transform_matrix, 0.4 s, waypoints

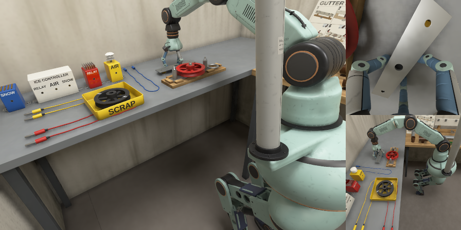R 613 118 818, 0 1 -100, 99 15 0, 63, tips 0 -41 147, 34 20 147, -33 20 147. Base. Camera -373 559 1180, 78 -32 -53, -42 -90 -8
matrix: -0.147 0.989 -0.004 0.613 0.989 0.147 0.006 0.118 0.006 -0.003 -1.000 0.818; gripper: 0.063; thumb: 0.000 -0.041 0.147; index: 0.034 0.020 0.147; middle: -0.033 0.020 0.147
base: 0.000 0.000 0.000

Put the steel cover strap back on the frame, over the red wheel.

matrix: -0.146 0.989 -0.003 0.613 0.989 0.146 0.001 0.118 0.002 -0.003 -1.000 0.839; gripper: 0.042; thumb: 0.000 -0.031 0.145; index: 0.025 0.015 0.144; middle: -0.025 0.014 0.144
